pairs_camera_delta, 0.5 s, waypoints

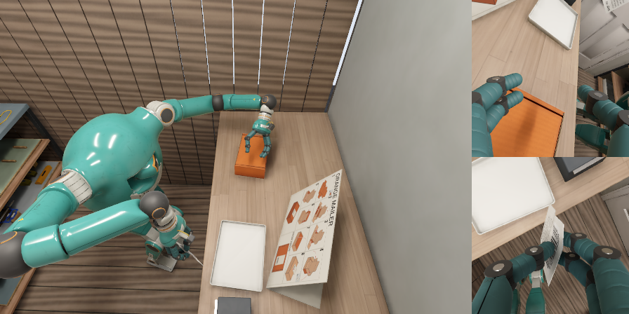R -157 288 818, 21 71 67, -45 68 -58, 0, tips 0 -3 143, 12 13 148, -12 6 146. L 88 -23 1171, -26 96 -5, -86 -26 -44, 64, tips 0 41 146, 12 -40 147, -12 -40 147. Base. Camera 1030, -1 -66 -75

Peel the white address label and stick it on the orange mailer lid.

R: position x=+0 y=+0 z=+0 rotation rx=-0.1 ry=+0.1 rz=-0.1 thumb thumb_x=+0 thumb_y=+6 thumb_z=-3 index index_x=+0 index_y=-6 index_z=-2 middle middle_x=+0 middle_y=-9 middle_z=-4 | L: position x=+0 y=+0 z=+0 grip=+1 thumb thumb_x=+0 thumb_y=+1 thumb_z=+0 index index_x=+0 index_y=-1 index_z=+0 middle middle_x=+0 middle_y=+1 middle_z=+0 | base forward=-8 left=+20 turn_left=+14.2
